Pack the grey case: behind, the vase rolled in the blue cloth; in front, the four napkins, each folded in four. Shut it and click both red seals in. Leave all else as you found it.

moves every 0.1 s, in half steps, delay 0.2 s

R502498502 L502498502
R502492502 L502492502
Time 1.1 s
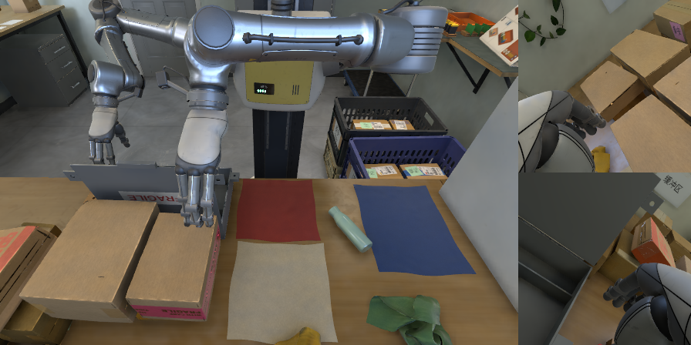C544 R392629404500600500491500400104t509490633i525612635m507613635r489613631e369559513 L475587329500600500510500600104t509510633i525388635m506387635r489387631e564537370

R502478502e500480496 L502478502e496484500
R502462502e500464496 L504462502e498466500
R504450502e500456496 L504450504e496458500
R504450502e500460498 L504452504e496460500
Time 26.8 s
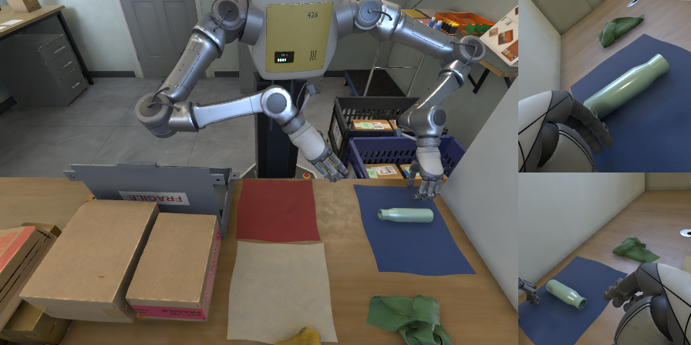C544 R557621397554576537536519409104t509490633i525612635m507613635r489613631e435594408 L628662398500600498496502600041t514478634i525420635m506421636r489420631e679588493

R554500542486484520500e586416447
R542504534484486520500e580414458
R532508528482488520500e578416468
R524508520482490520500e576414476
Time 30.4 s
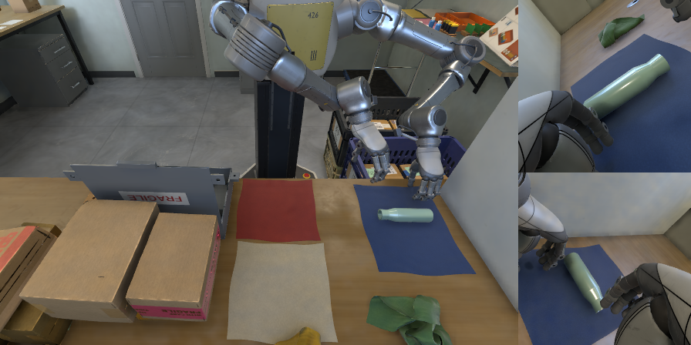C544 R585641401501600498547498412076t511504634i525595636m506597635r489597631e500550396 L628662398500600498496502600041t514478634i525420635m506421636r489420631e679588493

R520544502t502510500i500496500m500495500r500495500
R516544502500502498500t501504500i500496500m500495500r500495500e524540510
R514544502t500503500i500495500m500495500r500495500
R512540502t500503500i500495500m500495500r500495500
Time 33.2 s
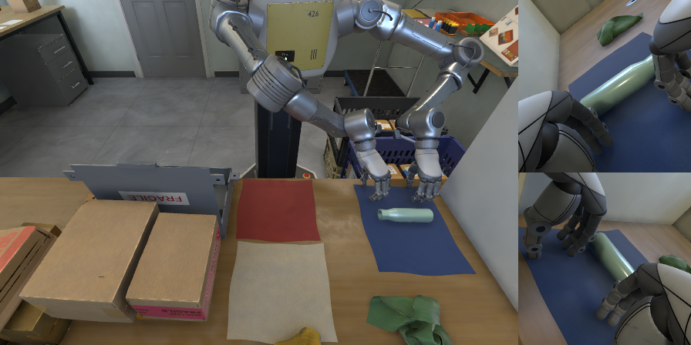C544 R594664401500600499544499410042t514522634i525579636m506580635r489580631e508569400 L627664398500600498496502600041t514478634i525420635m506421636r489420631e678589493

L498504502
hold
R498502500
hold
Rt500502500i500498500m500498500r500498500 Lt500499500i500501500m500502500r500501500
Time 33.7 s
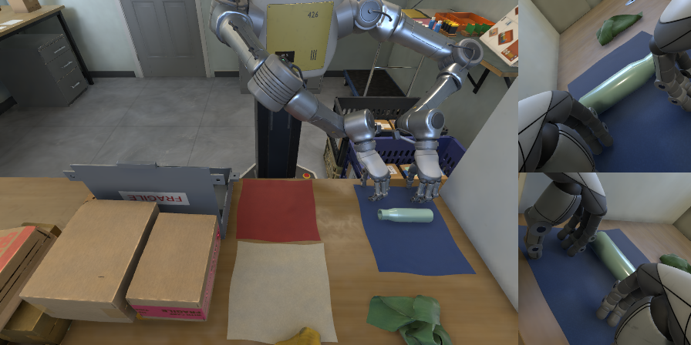C544 R593665402500600499544499410042t514522634i525579636m506580635r489580631e509569400 L627665398500600498496502600041t514478634i525420635m506421636r489420631e678590493

Rt500504500i500497500m500499500r500495500 L498502500t500496499m500502499r500505500
R500502498t501511498i500494499m500498499r500494500 L498502498t501490498i500505499m500503499r500507500
R502502496t502520496i499490498m500495499r500495500 L498500496t502482496i499509498m500505498
R502502496t502520495i499490498m500494499r500496500 L498500496t501482496i499509498m500505499
R500500496t499495502i500501501m500499501r500499500 L498498496t501481495i499511498m500506499r500502500
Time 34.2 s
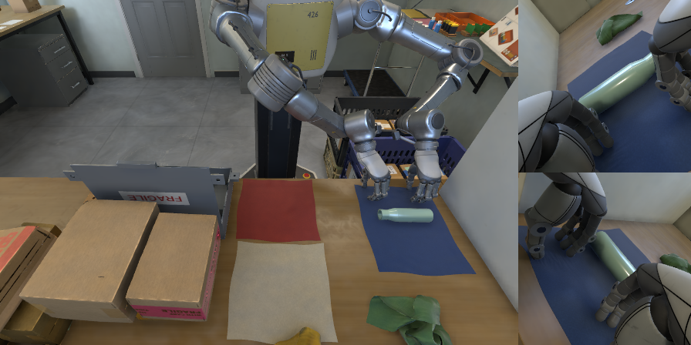C544 R594665401500600499544499410026t516532633i524572635m506577634r489574631e509569400 L627665398500600498496502600026t516468632i525426634m506425634r489426631e678590492

R498498498t498490503i501503501m500498501r500499500 L498496496t500489497m500505500r500503500
R498498498t499497502i501501501m500500501r500497500 Lt497514504i501494502m500499501r500501500
R500500498t501513496i500492498m500496499r500496500 L500498498t497516506i501495503m500500502r500502500
R500500498t502524492i498485496m500493498r500496500 L500498496t498506503i501498502m500500501r500504500
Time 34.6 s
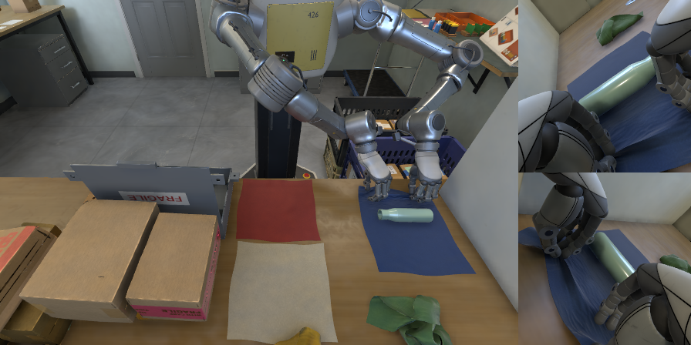C544 R594665400500600499544499410023t516533634i525571635m506573635r489572631e509569400 L627665397500600498496502600008t518456630i524434633m506430634r489429631e678591492

R500500496t502523491i498487495m500492497r500496500 L500498496t501486496i499508498m500504499
R500498496t500514494i499492497m500494498 L498500498t503473490i498515495m500508497r500505500
R500498496t499509497i500492498r500497500 L498498498t502478491m500508497
R500498498t499508497m500498500 L498498498t500487494r500503500
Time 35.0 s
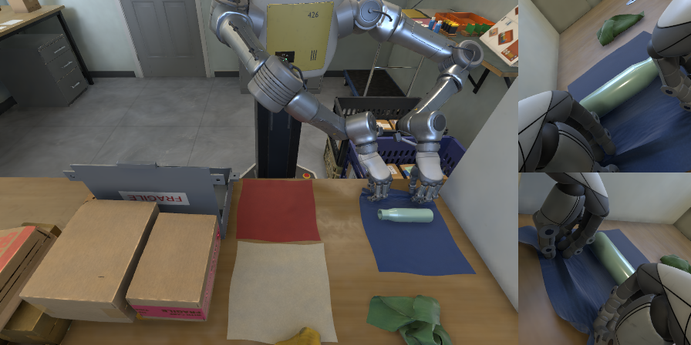C544 R595665399500600499544499410000t519552628i524562633m506565632r489567631e509570400 L627665396500600498496502600000t519452630i524438633m506433634r489433631e678591491

R500498498t500509496i499490497m500498500r500497500 L498498496t500488495i499509497
R500498498t500511495i498489496m500497500r500497500 L498498496t500487494i499510497m500502500r500502500
R500498498t500511495m500497500r500497500 Lt500487494
R500498498t500511495i498489496 L498498498t500486494i499512496m500503500r500502500
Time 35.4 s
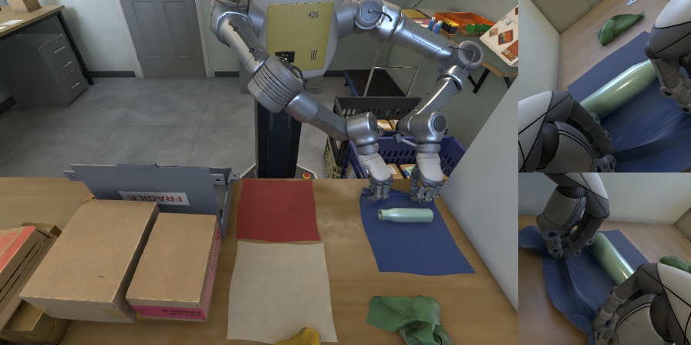C544 R595665398500600499544499410000t519552629i525561634m506562632r489563631e509570400 L627665395500600498496502600000t519450630i524437633m506438632r489436631e677591490

R500498496t500512495i498488496m500498500r500498500 L498496496t501486494r500502500
R500498496t500512495i498487496 L498498496t501485494i499512496m500503500r500502500
Rt500512495m500498500r500498500 L498498498t501485493i499513496
Rt500513494i498486495r500498500 L498498498t501485493r500502500
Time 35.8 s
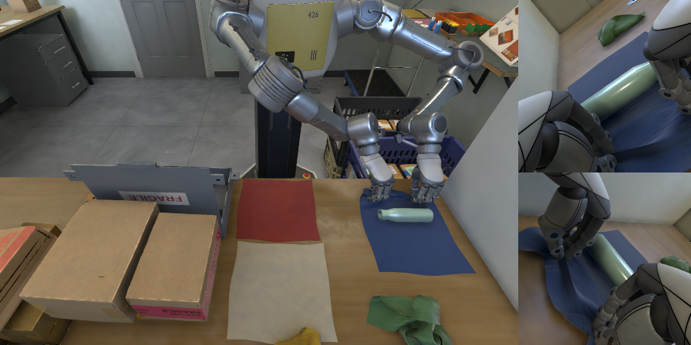C544 R595665397500600499544499410000t519552629i524561634m506560632r489561631e509570400 L627665394500600498496502600000t519450630i524437634m507439633r489439631e677591490

R498500500t501514493m500497499 Lt501484492i498514495m500504498
Rt501515493i498486494r500498500 Lt501484493r500502500
Rt501515493i498486494 Lt501483493
Rt501515493 Lt501483493
Rt501515493 Lt501483492i498515494m499505498
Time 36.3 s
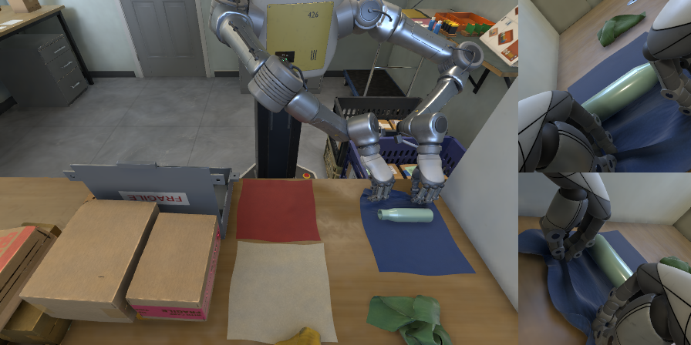C544 R595665397501600499544499410000t519553630i525560635m506558632r489558631e509570400 L627665393500600498496502600000t519449631i525437635m507439634r489441631e677591489

Rt501515493 L500498502t501483492r500501500
R498496500t501515493i497485494 L500496502t501483492
R498492500t501515492m500498499 L498490500t501483491
R498486500t501515493r500499500 L496484498t501483491
R498480500t501515493e500482498 L496480498t501483491
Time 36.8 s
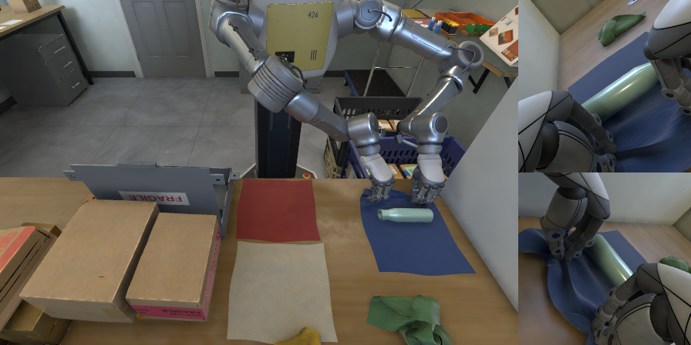C544 R595665397500600499544499410000t519553630i525561635m506558632r489557631e509569400 L628665394500600498496502600000t519449631i526437635m506440633r489442631e677591489

R498476498t498489504i499499500m500504503r500498500e502480498 L496478498t501483492
R498476496t498492504i499495500m500500503r500495500e502478498 L498476496502498500500t501483492
R498476492504500502500t499494503m500499502r500499500e500480498 L498476492506498500500t501483492
R498476488508500504500i500495500m500496501 L498476488508498500500t501483491m500505498
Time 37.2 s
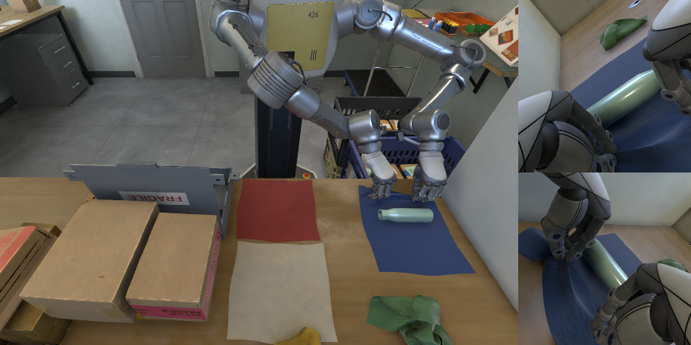C544 R595661396500600499544499410000t518549632i525561636m506560634r489556632e509565399 L627661393500600498496502600000t519449631i526437635m506441633r489442631e678588488

R498478486508500504500t500504499i500496499m500498499 L496478488510498500500t501483491
R496482488508500504500t501515495i498490496m500496498 L496480490510500500500t501483491
R498488494t502518493i498489495m500495497 Lt501483491
Rt501508497i499494497m500498499 Lt501483492
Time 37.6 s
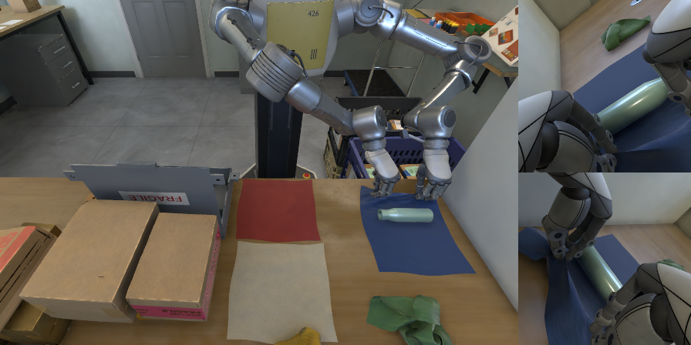C544 R595657394498600504544504410000t518546634i525556636m506557635r489555631e508560399 L627657390499600505495495600000t519449631i526437635m506441633r489442631e678584483

Rt500501499i499497499m500501500 Lt501483492
R498498502 Lt501483492
Rt500501499i499497499 Lt501483491
Lt501483491
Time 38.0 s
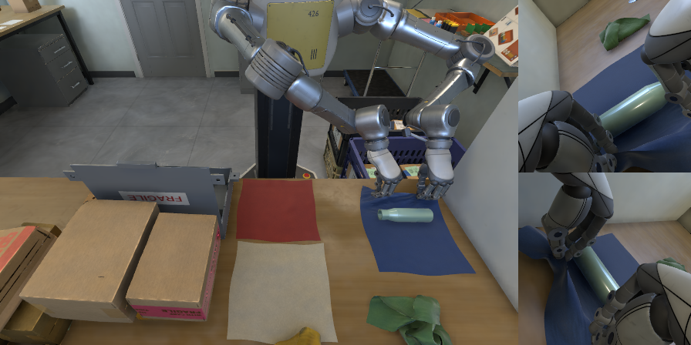C544 R595656393497600505544506411000t518547633i526557636m507556634r489555631e508560399 L627656390499600506495494600000t519449631i526437635m506441633r489442631e678584483

R498498502t500500499i500499500r500501500 Lt501483491
R498498504498502500500t500497501i500501500m500502501r500503500 Lt501483492
R500498506498504498500t499492501i500506500m500506501r500508500 Lt501483492
R502498508498504498500t499496501i500503500m500503501r500504500 Lt501483492
R502500508496504498500t499495500i500505500m500504500r500505500 Lt501483491
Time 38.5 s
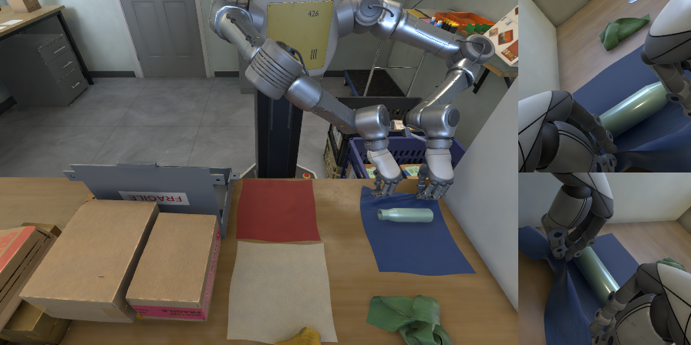C544 R595656393497600505543505410000t517544634i525557636m507558635r489557631e508560399 L627656390499600506495494600000t519449631i526437635m506441633r489442631e678584483

R502500508494504498500t500499500i499501500m500501500r500501500 Lt501483491
R502502506496504498500t499496500i499504500m500504500r500505500 Lt501483491
R502502506496506498500t500499500i500501500m500501500r500501500 Lt501483492
R502502506494506498500t499496500i500504500m500504500r500504500 Lt501483492
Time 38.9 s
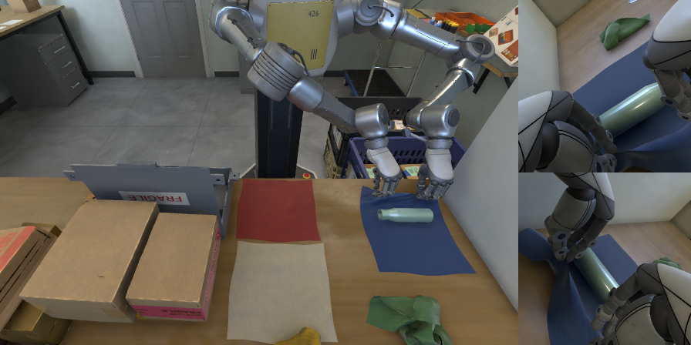C544 R596656395499600502541502409008t517539634i525562636m507562635r489563631e509562399 L627656390499600506495494600000t519449631i526437635m506441633r489442631e678584483

R502504506496504498500t500499500i500501500m500501500r500501500 Lt501483492
R502506506498504498500t499496500i500504500m500504500r500504500 Lt501483491
R502510504498502498500t499494500i500507500m500507500r500506500 Lt501483491
R502516504t498491500i500510500m500510500r500509500 Lt501483491
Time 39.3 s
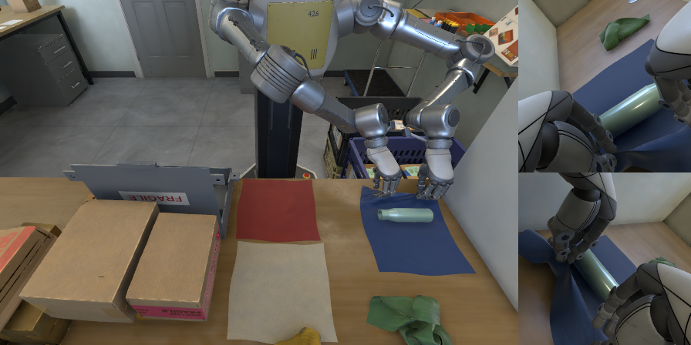C544 R597657395500600499537499407015t516535634i525566636m507566635r489567631e511564400 L627656390499600506495494600000t519449631i526437635m506441633r489442631e678584483

R502520502t498490500i500511500m500510500r500510500 Lt501483492
R500522502t498489500i500510500m500510500r500511500 Lt501483492
R500524504t498490500i500509500m500509500r500510500e512518508 Lt501483492
R500518502t499494500r500506500 Lt501483491
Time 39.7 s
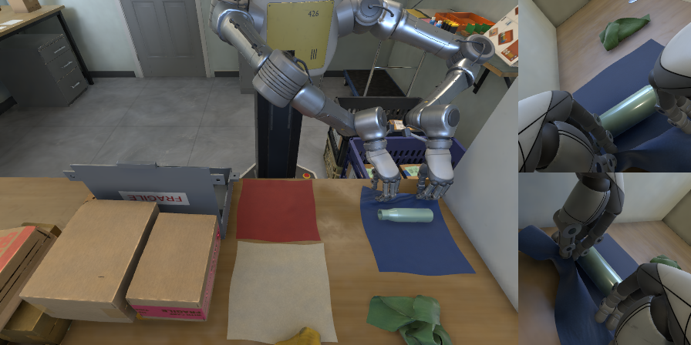C544 R598661396501600498537498407036t514525634i525577636m507577635r489577631e512568401 L627656390499600506495494600000t519449631i526437635m506441633r489442631e678584483

R498510500 Lt501483491
R498506502 Lt501483491
Lt501483492
Lt501483492
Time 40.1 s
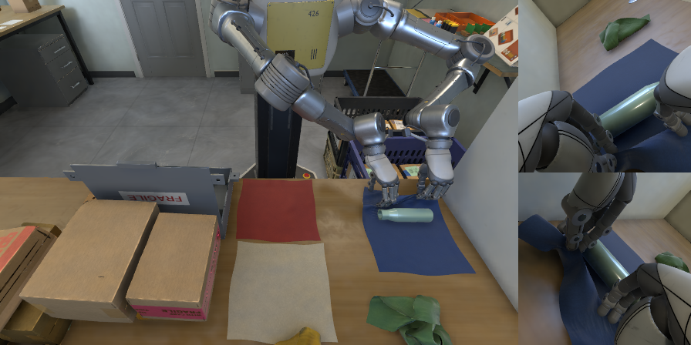C544 R598665396501600498537498407051t513517634i525584636m507584635r489585631e513570402 L627656390499600506495494600000t519449631i526437635m506441633r489442631e678584483

Rt500499500 Lt501483492
Rt500501500i500498500m500499500r500498500 Lt501483491
R498502500m500498500 Lt501483491
Rt500507500i500497500r500497500 Lt501483491
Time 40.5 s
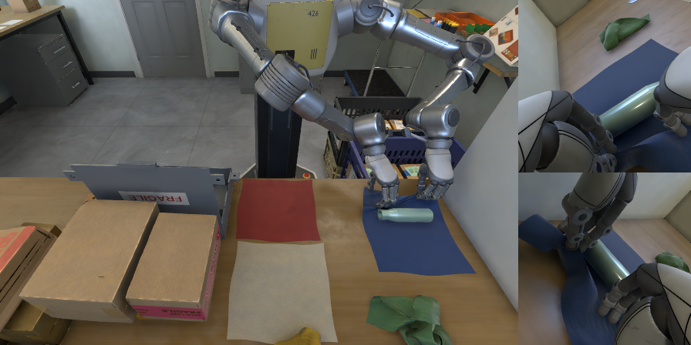C544 R598665396501600499537499407050t513517634i525583636m507584635r489584631e513570402 L627656390499600506495494600000t519449631i526437635m506441633r489442631e678584483

R498502500t502521496i499490498m500495499r500495500 Lt501483492
R498502498t503535491i499482496m500491498r500495500 Lt501483492
R500502498t504538486i498478494m499487497r500494500 Lt501483492
Rt501520493i499486497r500494500 Lt501483491
R498498500t498503501i500495500m500493500r500492500 Lt501483491
